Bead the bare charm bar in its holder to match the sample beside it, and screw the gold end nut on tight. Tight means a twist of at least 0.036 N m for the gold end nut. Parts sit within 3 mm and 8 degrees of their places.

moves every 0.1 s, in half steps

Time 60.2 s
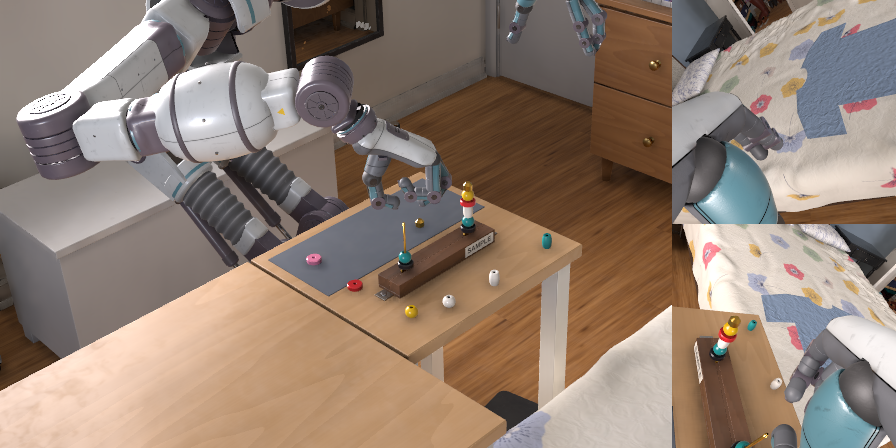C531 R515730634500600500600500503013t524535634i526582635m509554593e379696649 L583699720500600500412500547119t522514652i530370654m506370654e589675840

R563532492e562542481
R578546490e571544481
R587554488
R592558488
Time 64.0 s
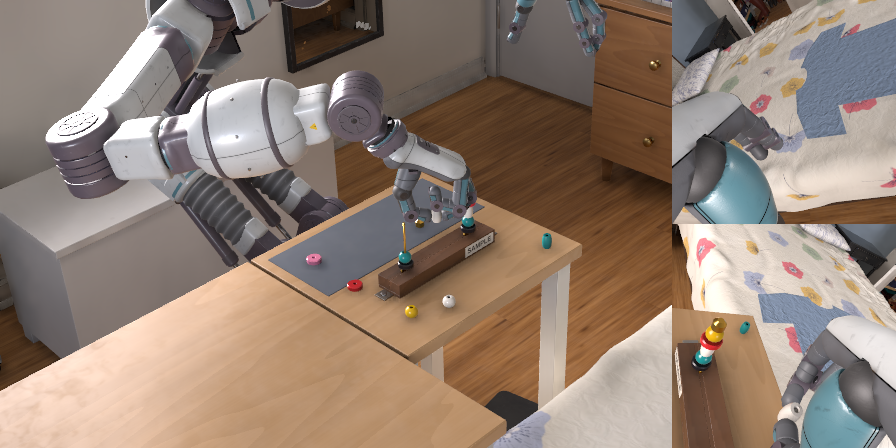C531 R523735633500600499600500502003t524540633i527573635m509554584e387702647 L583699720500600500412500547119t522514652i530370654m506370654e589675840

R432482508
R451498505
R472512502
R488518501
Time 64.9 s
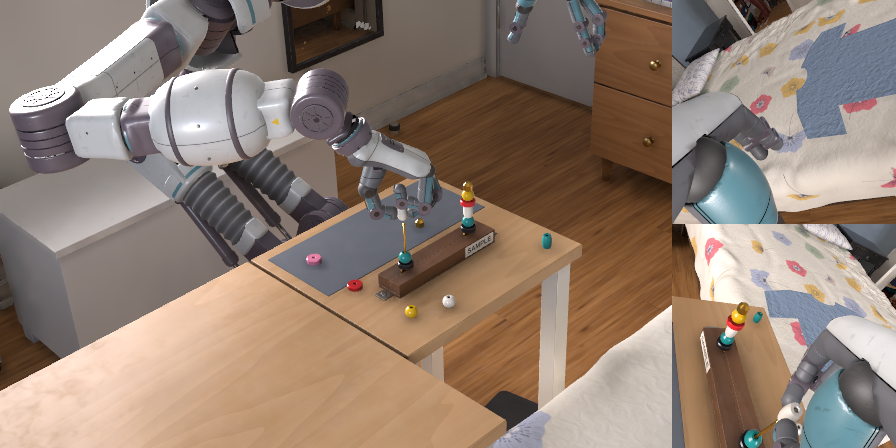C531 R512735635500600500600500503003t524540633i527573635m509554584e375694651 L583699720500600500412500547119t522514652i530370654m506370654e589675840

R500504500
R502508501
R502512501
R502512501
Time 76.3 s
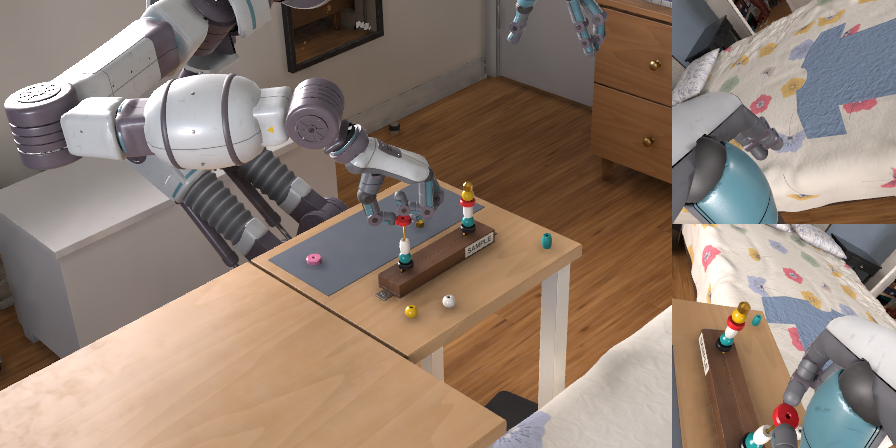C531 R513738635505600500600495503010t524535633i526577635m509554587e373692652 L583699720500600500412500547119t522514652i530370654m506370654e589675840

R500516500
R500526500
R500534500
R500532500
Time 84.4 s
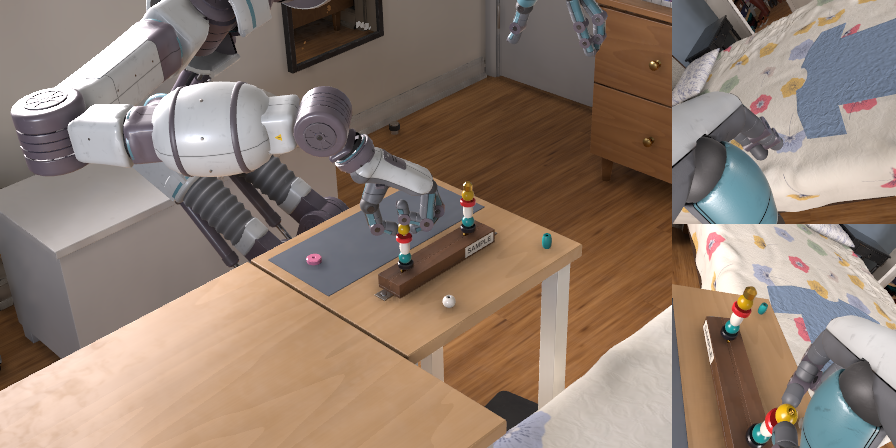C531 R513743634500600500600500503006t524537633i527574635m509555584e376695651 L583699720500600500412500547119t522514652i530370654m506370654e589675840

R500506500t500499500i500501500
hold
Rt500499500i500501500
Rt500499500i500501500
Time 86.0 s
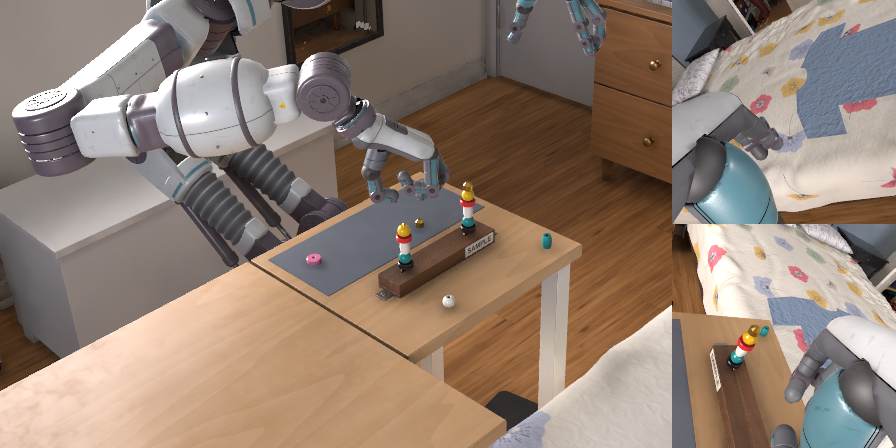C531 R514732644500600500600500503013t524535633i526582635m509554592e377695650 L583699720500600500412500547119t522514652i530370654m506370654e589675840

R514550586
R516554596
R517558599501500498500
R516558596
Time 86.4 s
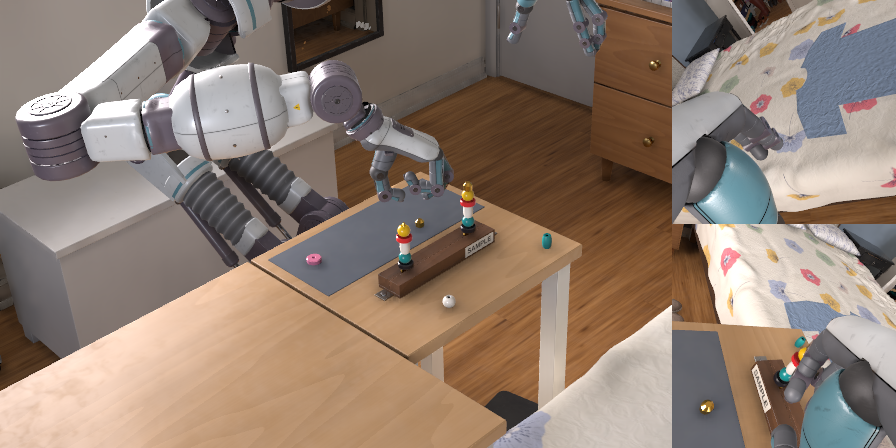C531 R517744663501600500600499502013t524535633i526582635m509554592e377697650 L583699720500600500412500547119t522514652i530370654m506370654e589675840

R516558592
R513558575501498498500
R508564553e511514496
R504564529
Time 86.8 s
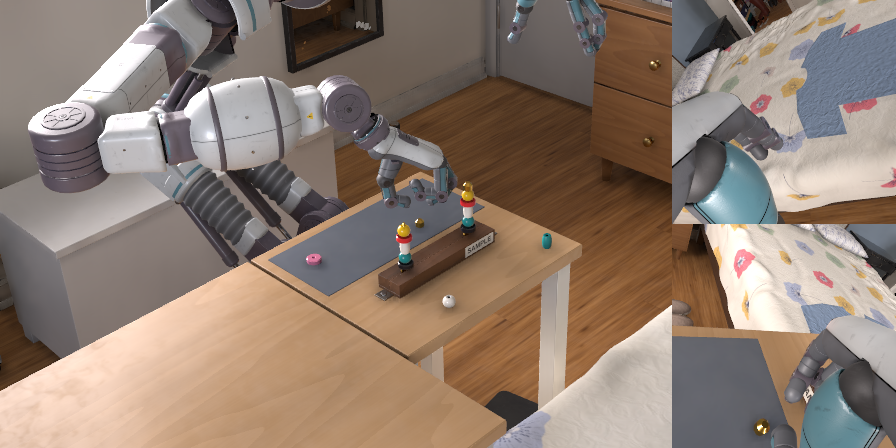C531 R520756677502600500600498503013t524535633i526582635m509554592e381701649 L583699720500600500412500547119t522514652i530370654m506370654e589675840

R502560510
R499550502
R501534498
R500522500
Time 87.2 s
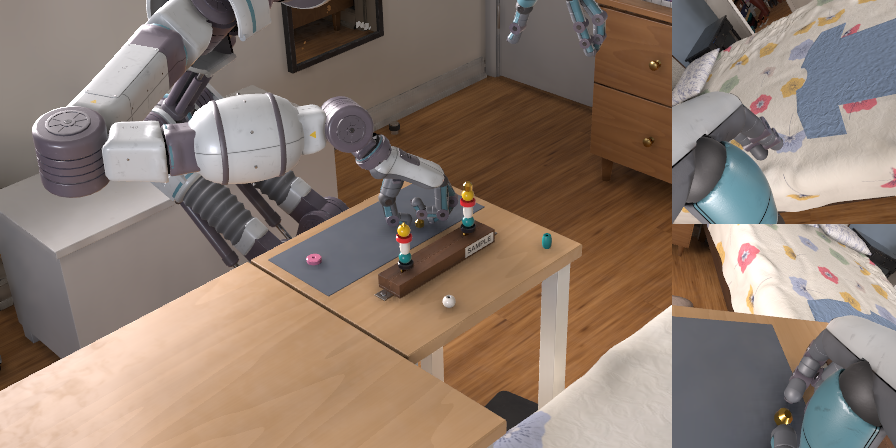C531 R520765677502600500600498503013t524535633i526582635m509554592e382703649 L583699720500600500412500547119t522514652i530370654m506370654e589675840

R500516500
R500510500
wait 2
Rt500501500i500498500
Rt500504500i500495500
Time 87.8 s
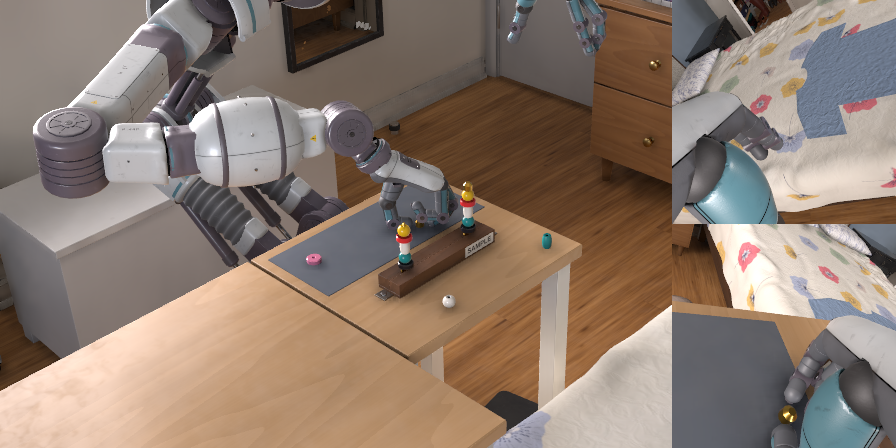C531 R520766677502600500600498503012t524535633i526581635m509554592e382704649 L583699720500600500412500547119t522514652i530370654m506370654e589675840

hold
R498504499t500504500i500496501
Ri500496501
Ri500496501
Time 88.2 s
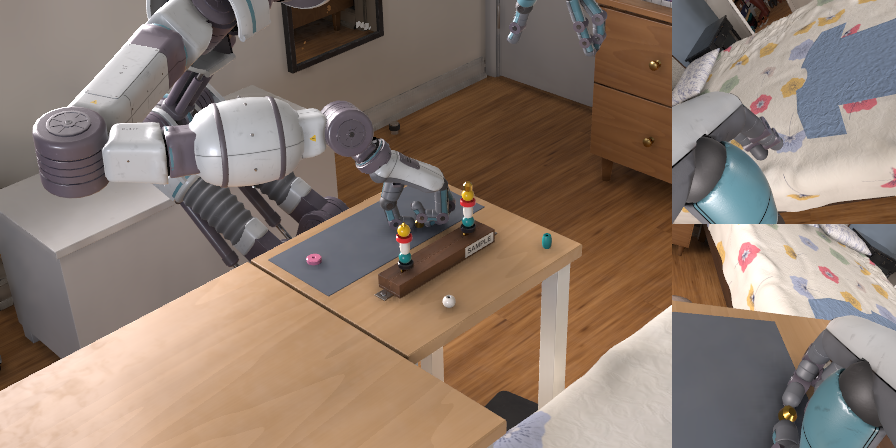C531 R520766677502600500600498503005t524539633i527575635m509554592e382704649 L583699720500600500412500547119t522514652i530370654m506370654e589675840

Rt500502500i500496500
Rt500499500i500500501
Rt500501499i500499499m500500498
Rm500500496
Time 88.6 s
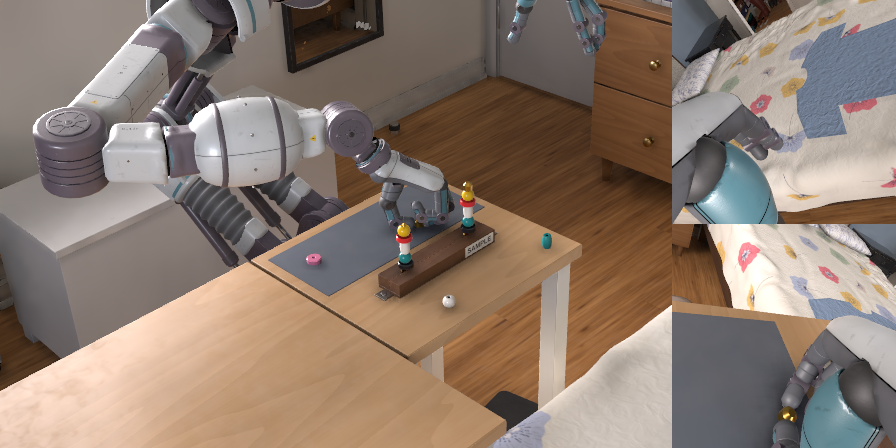C531 R520766677502600500600498503004t524539633i527573635m509554591e382704649 L583699720500600500412500547119t522514652i530370654m506370654e589675840

Rt500502500i500498500
Rm500500496
hold
Rm500500498
hold
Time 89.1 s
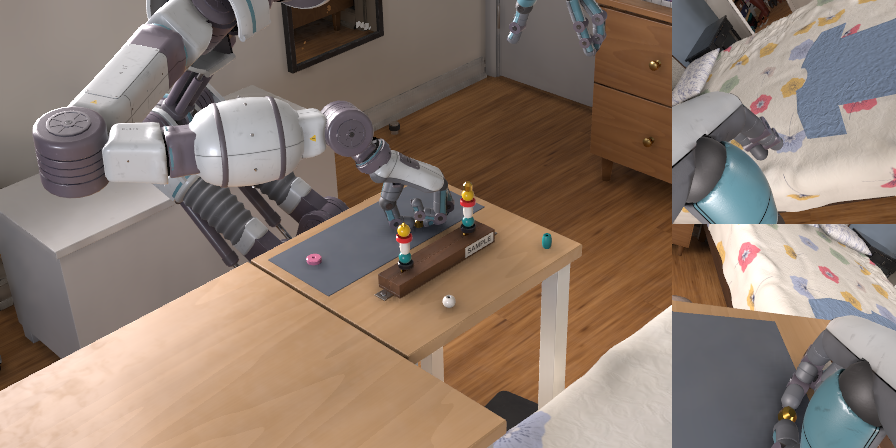C531 R520766677502600500600498503003t524540633i527573635m509554586e381704649 L583699720500600500412500547119t522514652i530370654m506370654e589675840

hold
R500502500
R500496500
R500484500t500503499i500498500m500500499
R501468498
R499450493
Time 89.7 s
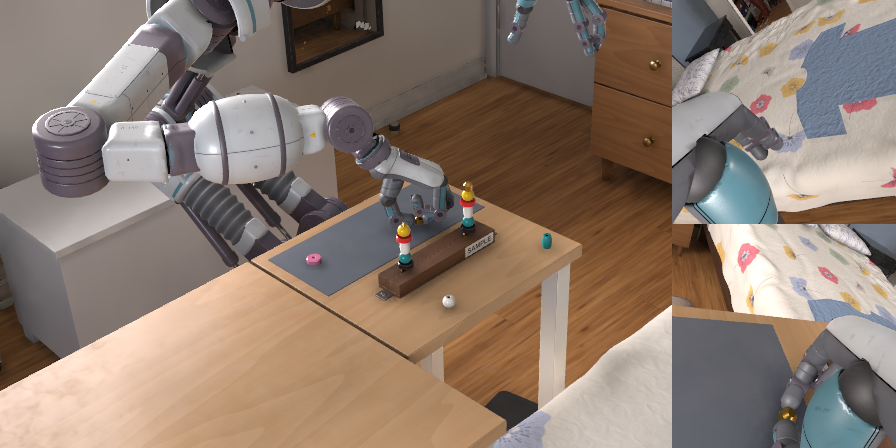C531 R520763677502600500600498503003t524540633i527573636m509554585e381703649 L583699720500600500412500547119t522514652i530370654m506370654e589675840

R496438485
R494436466
R491442445
R488448423
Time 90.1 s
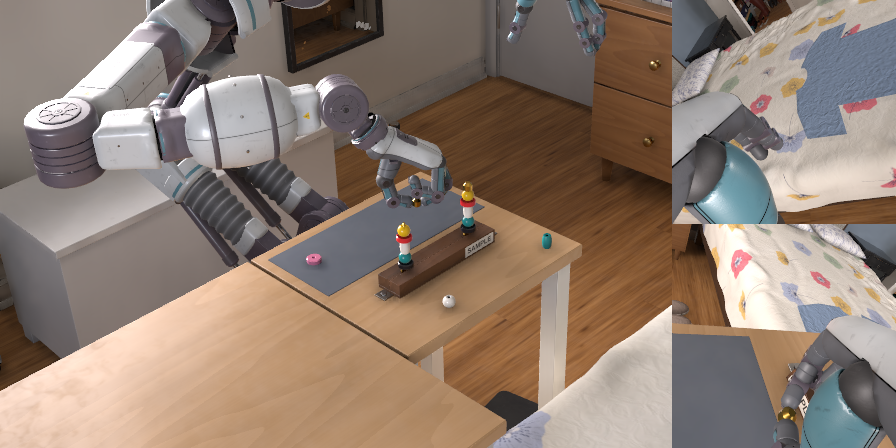C531 R519751671502600500600498503003t524540633i527573636m509554585e379699649 L583699720500600500412500547119t522514652i530370654m506370654e589675840

R485448411501500503500
R484446404
R482446403
R484448408
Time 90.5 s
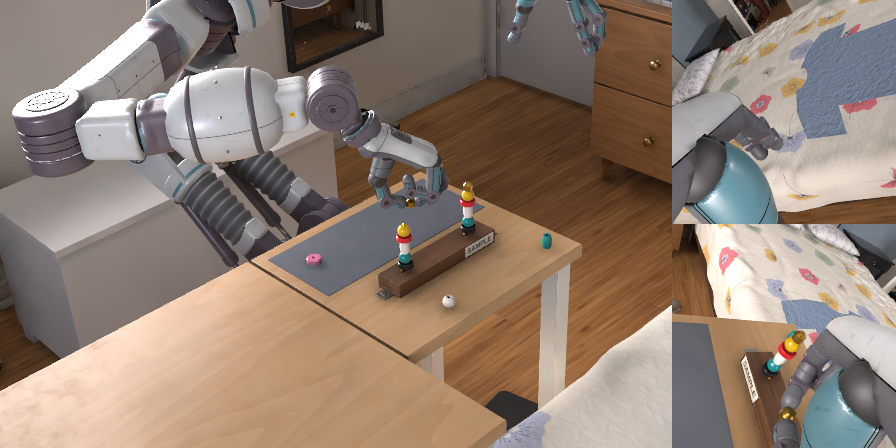C531 R516740652501600501600499503003t524540633i527573636m509554585e376695650 L583699720500600500412500547119t522514652i530370654m506370654e589675840

R485454415499502502500
R488468428
R492484443499500502500
R493502463
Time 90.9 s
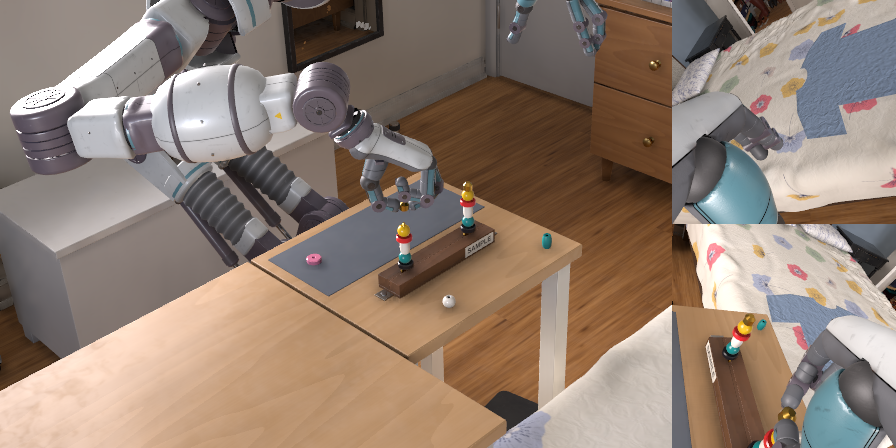C531 R513733637500600501600500503003t524540633i527573636m509554585e376694650 L583699720500600500412500547119t522514652i530370654m506370654e589675840

R498514481
R498516495
hold
R500502500
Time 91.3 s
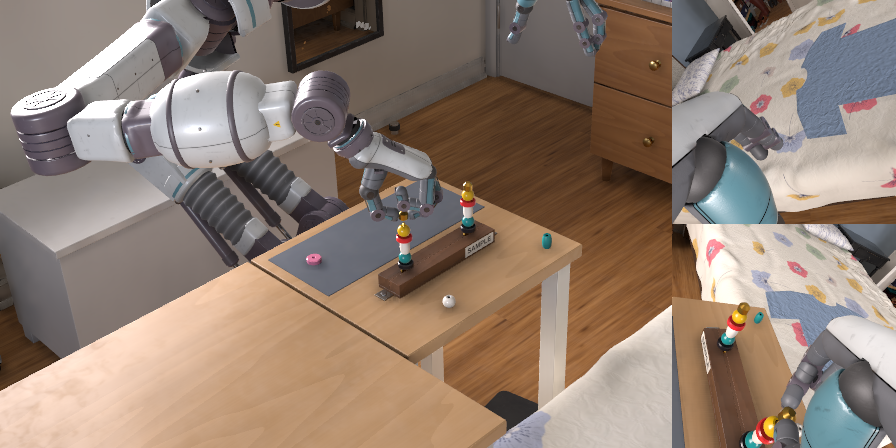C531 R512736635500600500600500503003t524540633i527573636m509554585e376694650 L583699720500600500412500547119t522514652i530370654m506370654e589675840

hold
hold
R500504500
R500508500
R498510499
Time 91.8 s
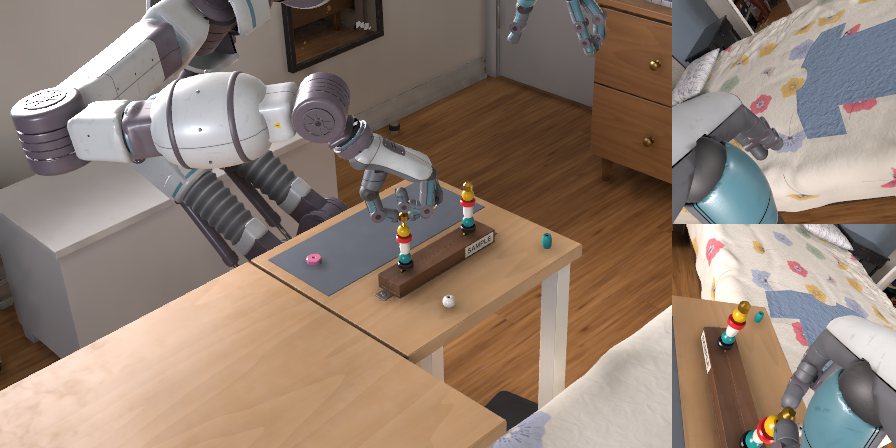C531 R513737635500600500600500503003t524540633i527573636m509554585e376695650 L583699720500600500412500547119t522514652i530370654m506370654e589675840

R498510499
R500510500
R502508501500502500500
R500506500500514500500
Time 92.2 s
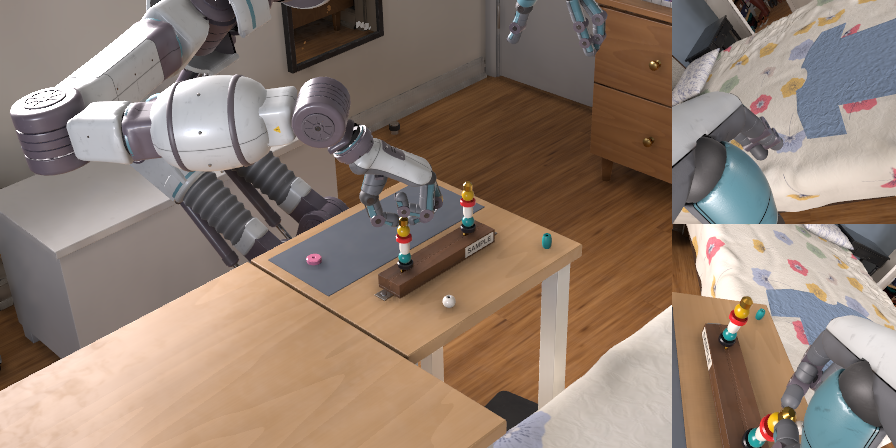C531 R512738635500600500600500503003t524540633i527573636m509554585e376694651 L583699720500600500412500547119t522514652i530370654m506370654e589675840

R498502499500530500500
R497502501500550500500
R497502501500566500500t501502500i500497499
R497502501500578500500
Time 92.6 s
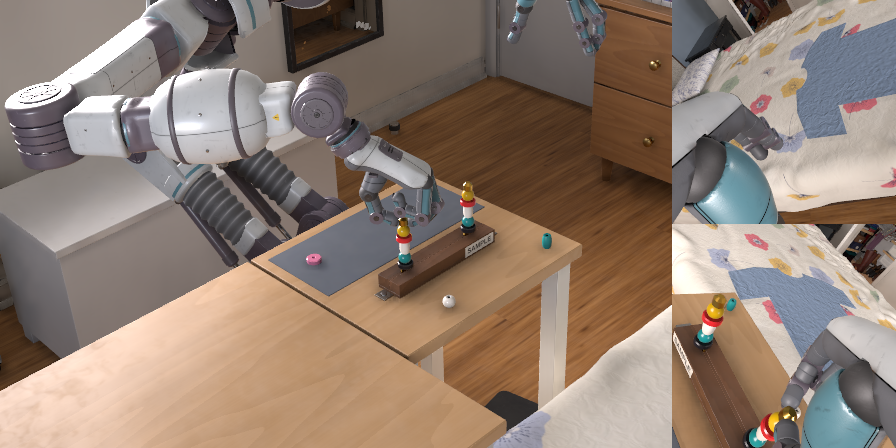C531 R512739635500600501596500472003t524540633i527573636m509554585e373692652 L583699720500600500412500547119t522514652i530370654m506370654e589675840

R498502499497582501500
R500502500497586501500
R500502500497594501500e557548478
R499502502499602502500
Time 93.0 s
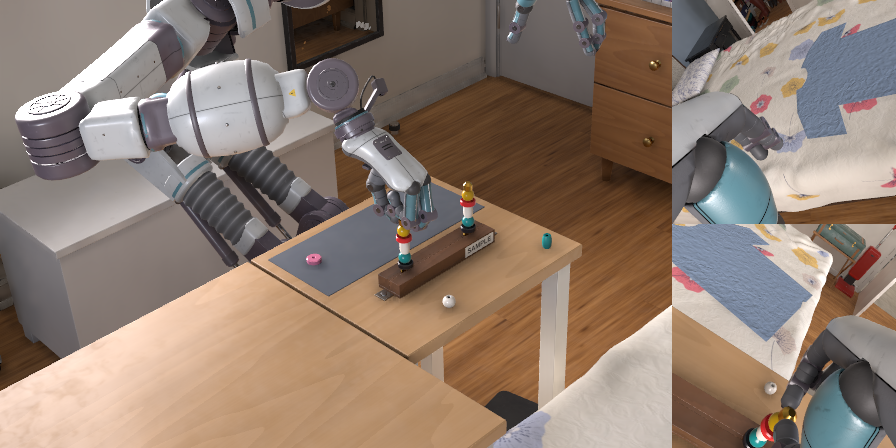C531 R512739635500600501563500422003t524540633i527572635m509554585e379697649 L583699720500600500412500547119t522514652i530370654m506370654e589675840

R499502502499608502500e613572472
R499502502498604504500
R501502503498574504500
R501502503497542505500
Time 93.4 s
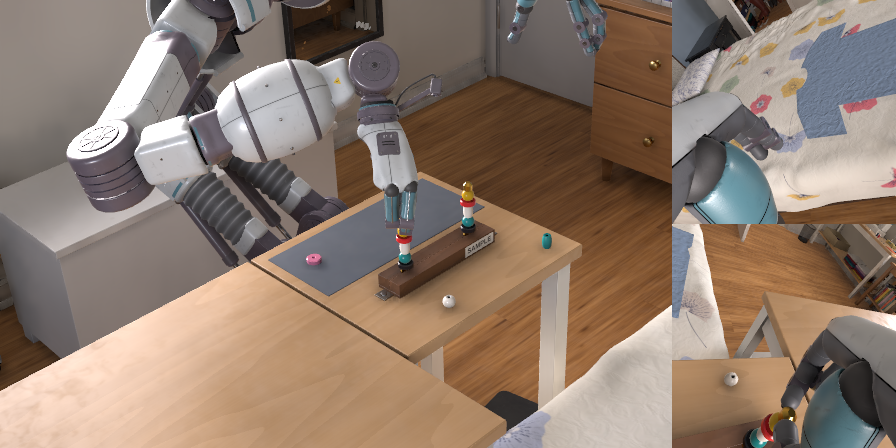C531 R512739635502600501502501400003t524540634i527572635m509554585e399710645 L583699720500600500412500547119t522514652i530370654m506370654e589674840

R497500501498524504500e536504495
R499502502500520504500e528486493
R501502503501520503500e520464492
R502502501499520502500e515452492
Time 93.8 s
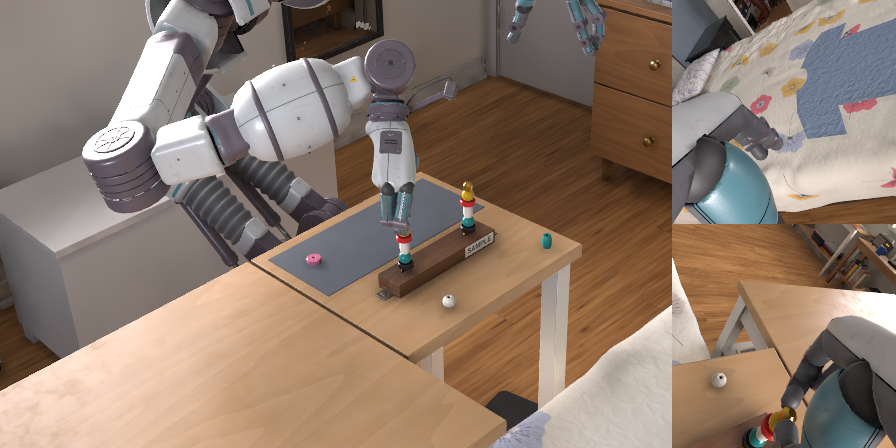C531 R511739635500600500486500401003t524540634i527572635m509554585e404708644 L583699720500600500412500547119t522514652i530370654m506370654e589675840

R500502500500520500500e514444493
R498502499500520500500e512446494
R498502499500522500500e513448495
R500502500502522501500e515448496
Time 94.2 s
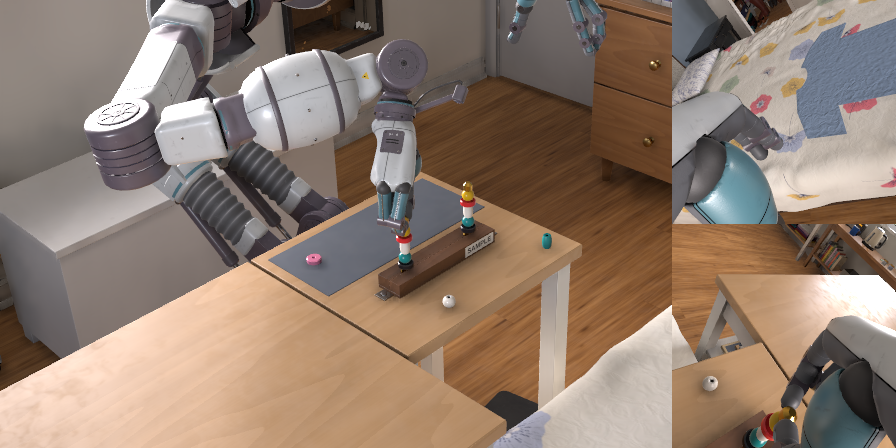C531 R511739635500600500471500404003t524540633i527572635m509554585e406697642 L583699720500600500412500547119t522514652i530370654m506370654e589675840

R500502500502524501500e517446497
R499502502502524501500e519448498
R500500500499518502500
R500500500e507484499
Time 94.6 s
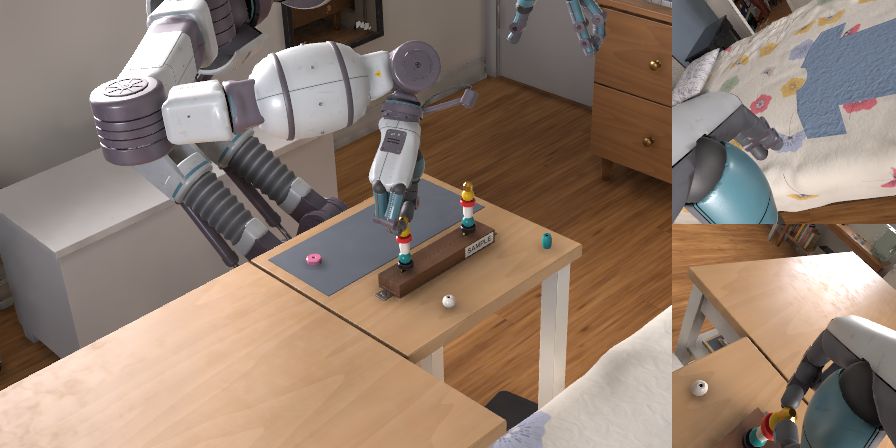C531 R511739635500600500457500410003t524540634i527572636m509554585e410688642 L583699720500600500412500547119t522514652i530370654m506370654e589675840

Re500492500
hold
hold
Rt501502500i500499500
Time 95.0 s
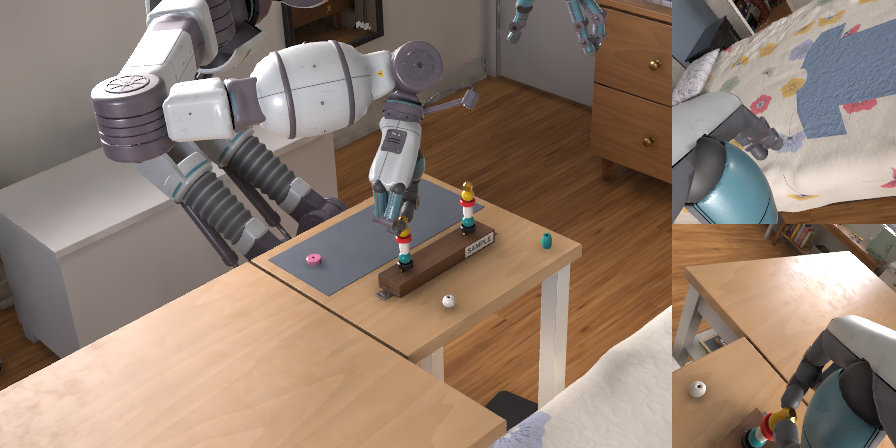C531 R511739635500600500456500410003t524540634i527572636m509554585e410687642 L583699720500600500412500547119t522514652i530370654m506370654e589674840

Rt502496507i499508510m499499510
Rt498479518i499527519m498505535
Rt498460519i502546517m498543563
Rt496455510i507545506m501574555
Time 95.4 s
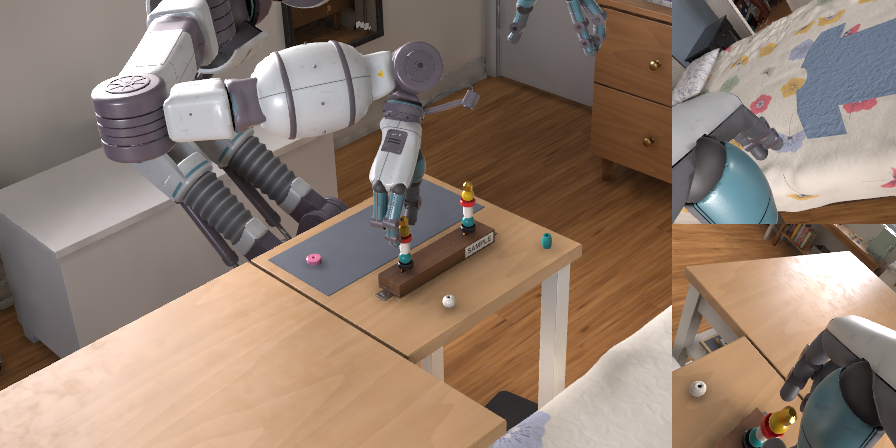C531 R511739635500600500456500410041t523519651i526601655m507561625e410687642 L583699720500600500412500547119t522514652i530370654m506370654e589674840

Rt501471502i506525500m502567530
Rt499485498i505508499m502537505
Rt499494498i502503499m501512499
Ri502504499
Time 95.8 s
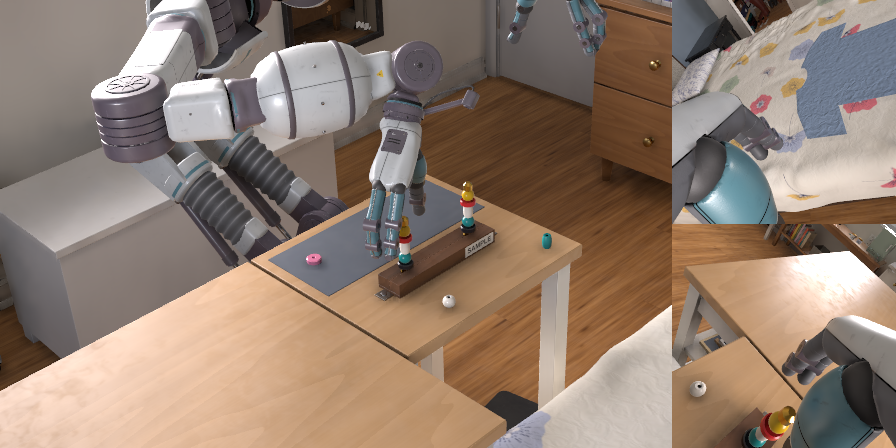C531 R511739635500600500456500410118t522488653i533626655m509628654e410687642 L583699720500600500412500547119t522514652i530370654m506370654e589674840

Ri501504499m500502500
hold
Rt500499500
R502498501500496500500t500509502i500494501m500495500
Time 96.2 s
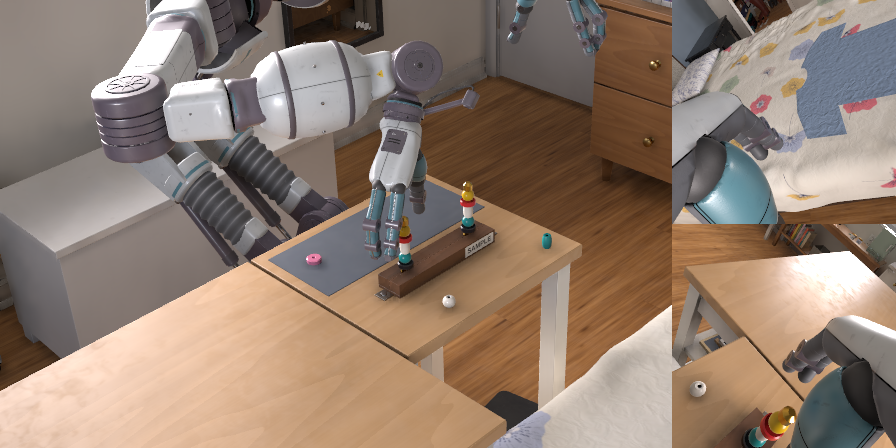C531 R511739635500600500457500410119t521486652i534630654m509630654e410687642 L583699720500600500412500547119t522514652i530370654m506370654e589674840

R502492501500488500500t500513502i500491501m500492500
R504486502501478498500t500515501i500489500m500489500
R503482504501470498500t500511500i500490500m500489500
R503482504501464498500t500510500i500490500m500489500
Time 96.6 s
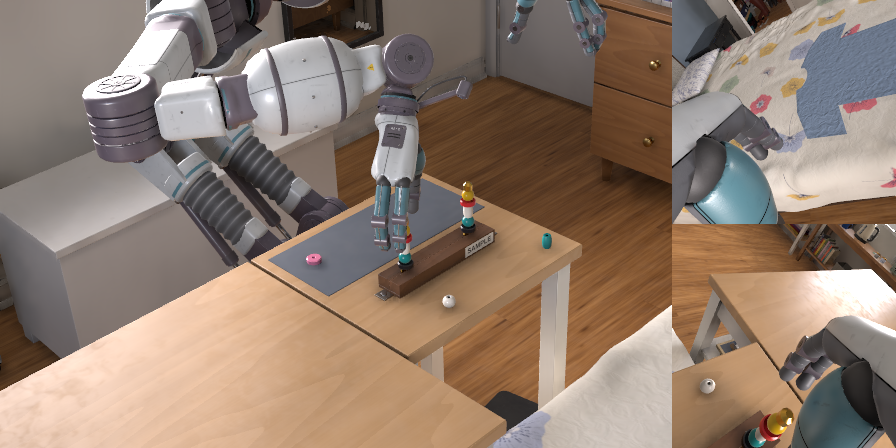C531 R512736636500600500472500404092t521504653i534615655m509617654e407687642 L583699720500600500412500547119t522514652i530370654m506370654e589674840

R503484504500460500500t500510500i500490500m500489500
R502488501500462500500t500511500i500489500m500489500
R500494500501466498500t500511500i500489500m500489500
R498500499501460498500t500509500i500489500m500490500
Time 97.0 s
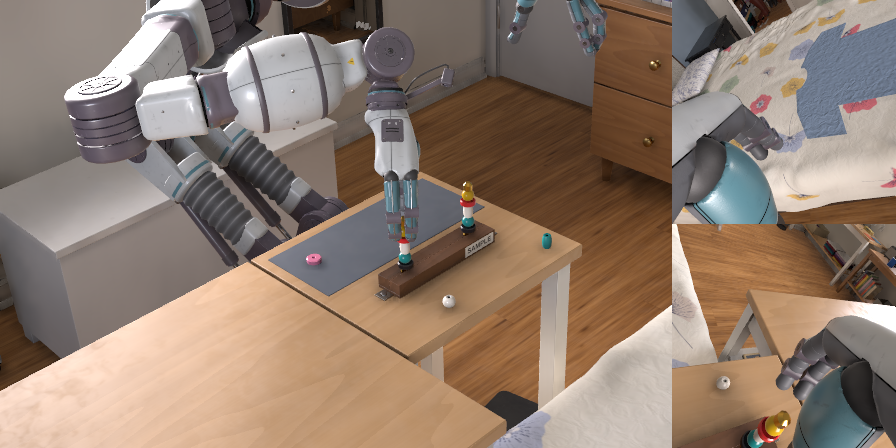C531 R512734636500600501498501400065t521517653i534601655m509603654e400687643 L583699720500600500412500547119t522514652i530370654m506370654e589674840

R498502499499444497500t500509500i500489500m500490500
R498500499499428497500t500508500i500489500m500489500
R496500500501418498500t500509500i500489500m500489500
R496500500501414498500t500509500i500489500m500489500
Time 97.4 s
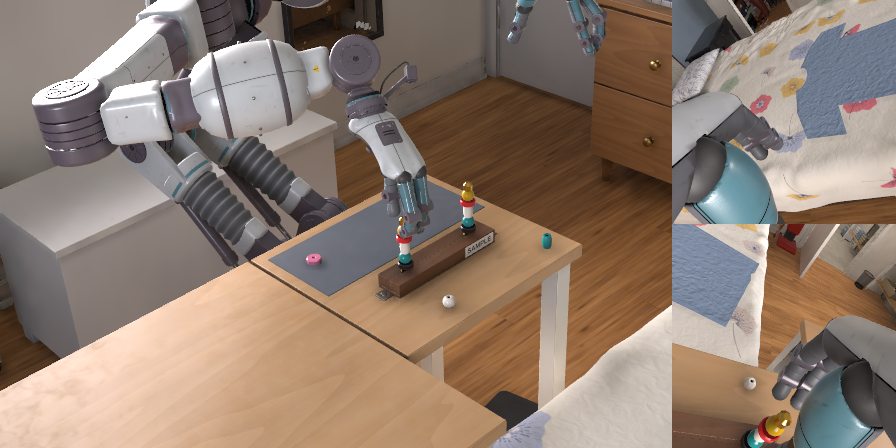C531 R512734636499600500547500412041t521527654i534587655m509589654e386689647 L583699720500600500412500547119t522514652i530370654m506370654e589674840

R496500498501414498500t500510500i500489500m500489500
R497500496501414498500t500510500i500495500m500495500
R497500496502414496500t500504500i500496500m500495500
R499500497502414496500t500504500i500498500m500496500
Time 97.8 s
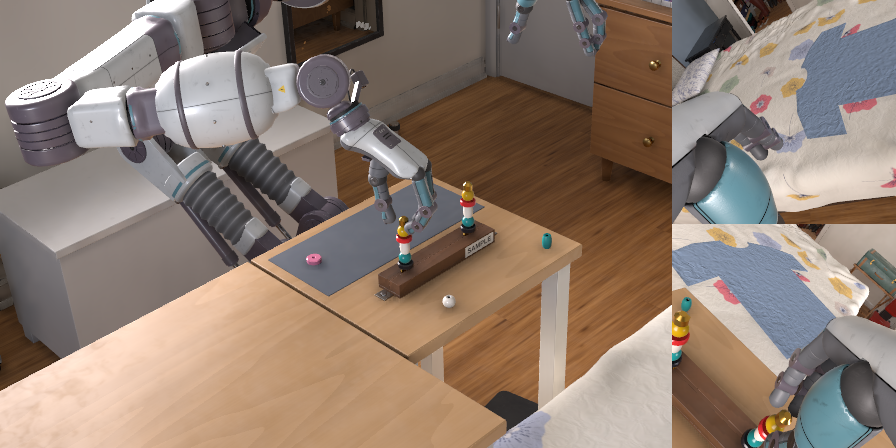C531 R511734636499600499589500454023t521536654i534579655m509580655e374691651 L583699720500600500412500547119t522514652i530370654m506370654e589674840

R499500497502416496500t500502499i500496499m500497499
R500500496501416498500t500502500i500499500m500499500
R500500496503418499500
R502500496503418499500
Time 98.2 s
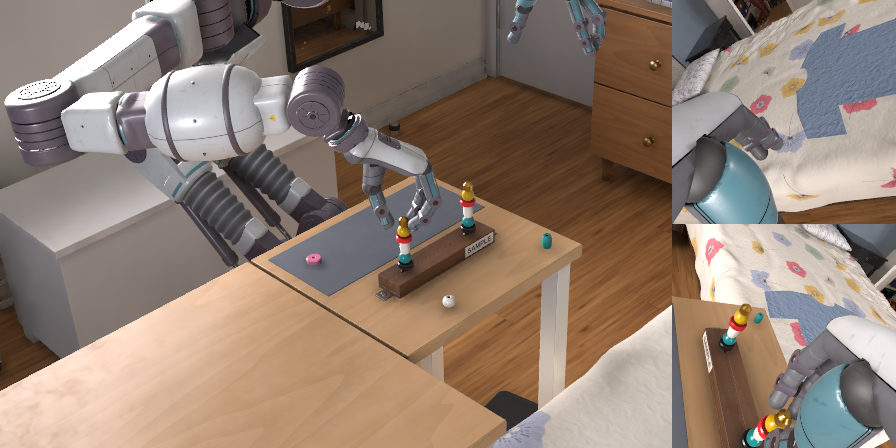C531 R511734635500600499600500510020t521538654i534578655m509579654e374691651 L583699720500600500412500547119t522514652i530370654m506370654e589674840

R504500497502416501500
R504500497502414501500e562490476 Le502500501
R503500499502412501500
R503498499502412501500e581486474
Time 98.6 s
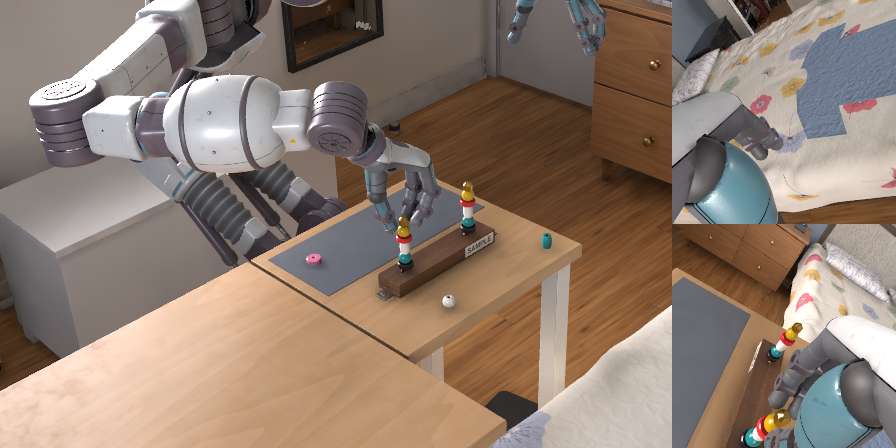C531 R511734635501600499577499564020t521538654i534578655m509579655e385690647 L583699720500600500412500547119t522514652i530370654m506370654e589674840

R503502499501412503500
R504498500501414503500
R504500500501414503500e595488481
R504500500498414504500
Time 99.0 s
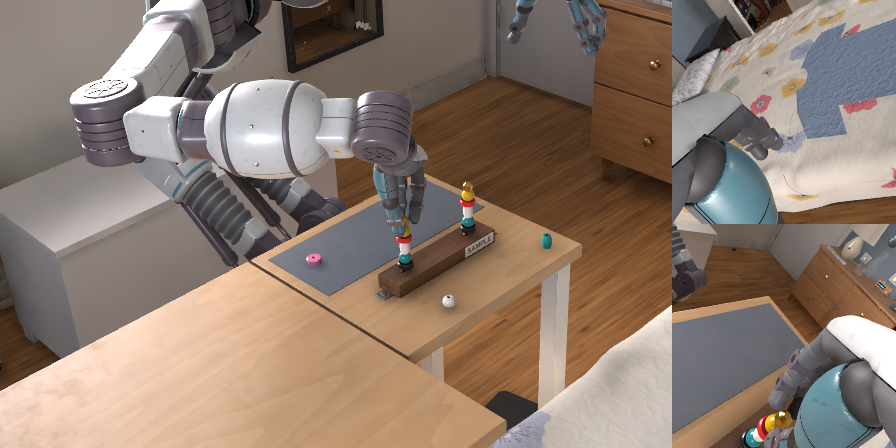C531 R512735634502600500527499596020t521538654i534578655m509579654e402688643 L583699720500600500412500547119t522514652i530370654m506370654e589675840

R503498499498412504500
R504498502498414504500
R504498502500416504500e579488498
R503498504498426504500
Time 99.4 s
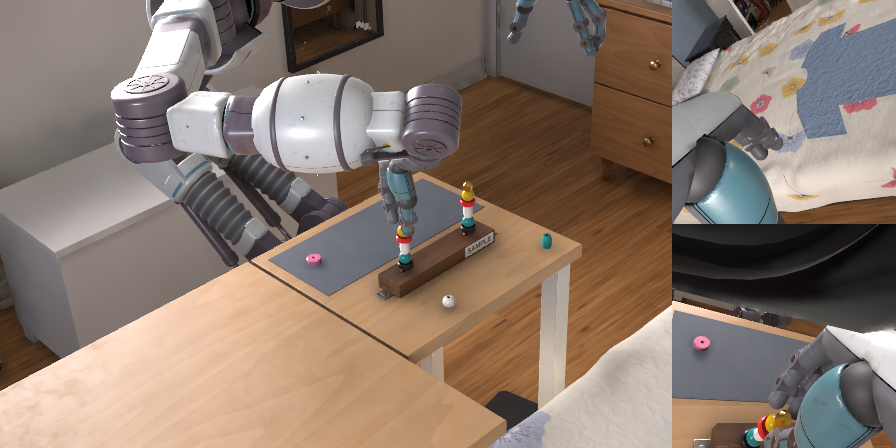C531 R512734634502600501469500595020t521538654i534578655m509579654e418687642 L583699720500600500412500547119t522514652i530370654m506370654e590675840

R502498501498446504500
R499500502498468504500e529482500
R500500500499486502500
R500498500499494502500
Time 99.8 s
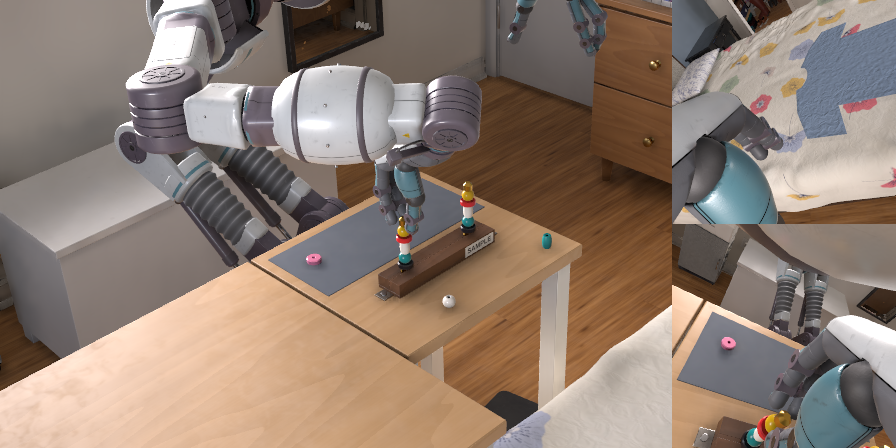C531 R512734635501600500451500587020t521538654i534578655m509579654e424684642 L583699720500600500412500547119t522514652i530370654m506370654e589675840

hold
Rt500504500i500496500m500497500
Rt500506500i500494500m500495500
Rt500506500i500494500m500495500
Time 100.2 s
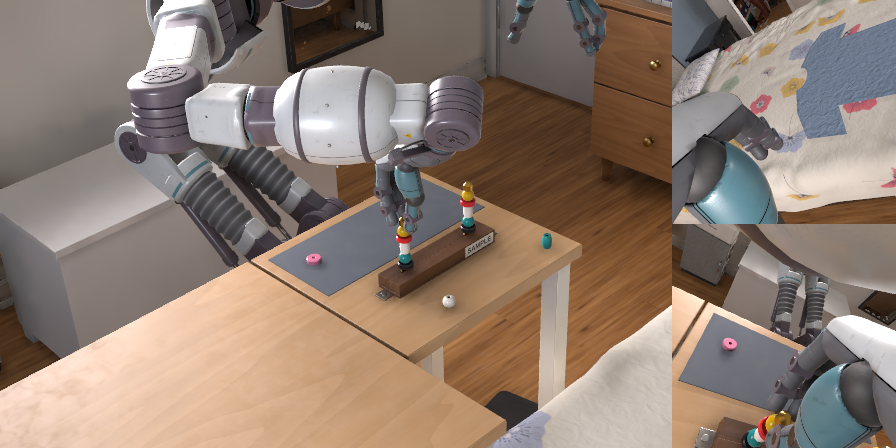C531 R512734635500600500450500587011t522542654i534574655m509575655e424684642 L583699720500600500412500547119t522514652i530370654m506370654e589675840

Rt500506500i500494500m500495500
Rt500506500i500494500m500495500
Rt500502499i500498499m500499499
Rt500505498i499498499m500498499
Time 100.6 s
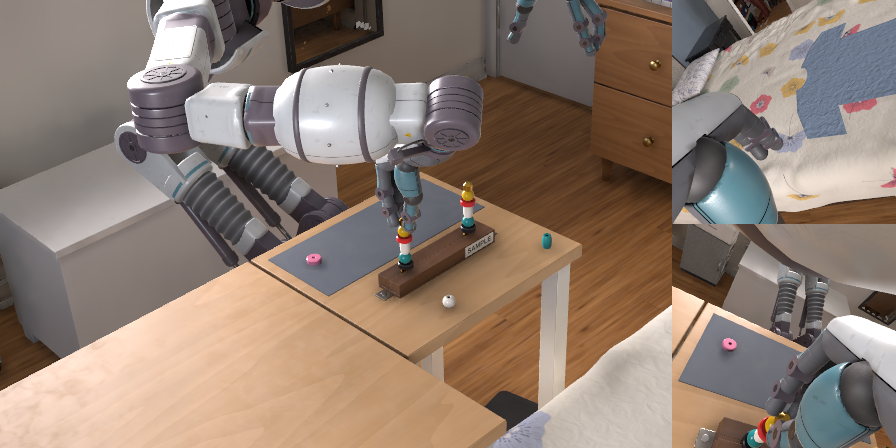C531 R512734635500600500450500587007t521544654i534570655m509573655e424684642 L583699720500600500412500547119t522514652i530370654m506370654e589675840

Rt501509497i499497499m500497498
Rt501511497i499496499m500495498
Rt501510497i499495498
R500500500500506500500t501510497i499494498m499494498
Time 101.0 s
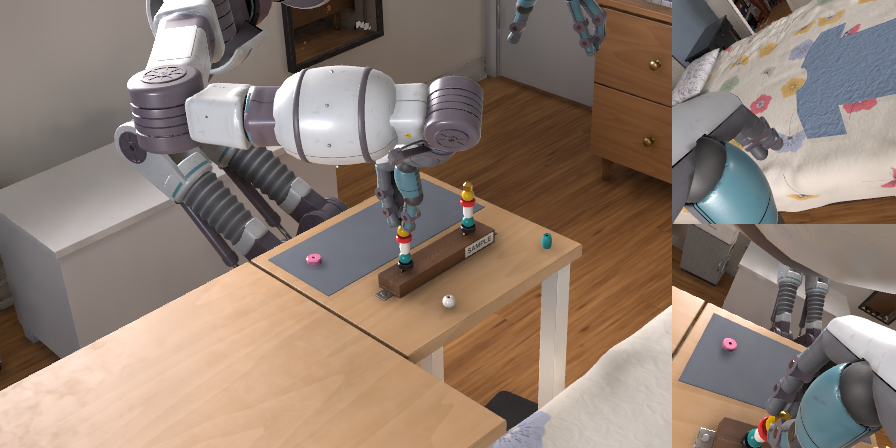C531 R512734635500600500450500587005t522546653i534570655m509573655e424684642 L583699720500600500412500547119t522514652i530370654m506370654e589675840

R500500500500518500500
R500500500500540500500
R497500501500568500500
R496500500501592498500e417508503
